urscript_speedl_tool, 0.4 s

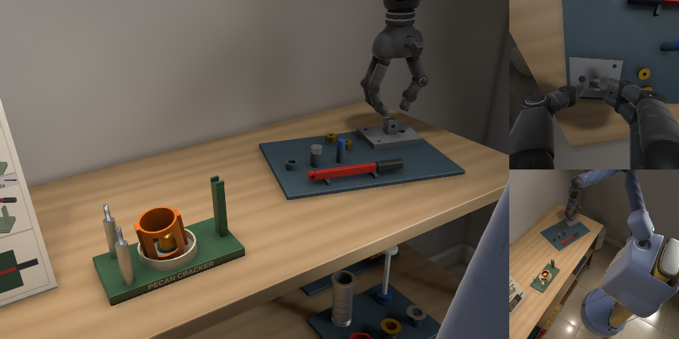R 301 383 1041, 1 100 0, -98 1 -20, 35, tips 0 -30 176, 15 28 178, -15 28 178. Camera 481, -2 46 89, 100 4 0

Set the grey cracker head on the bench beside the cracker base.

speedl(in_tool([-0.002, 0.004, 0.000, 0.00, 0.00, 0.00]), a=5)
rq_move(196)
set_thumb([0.000, 0.000, 0.000])
set_index([0.000, 0.000, 0.000])
set_middle([0.000, 0.000, 0.000])
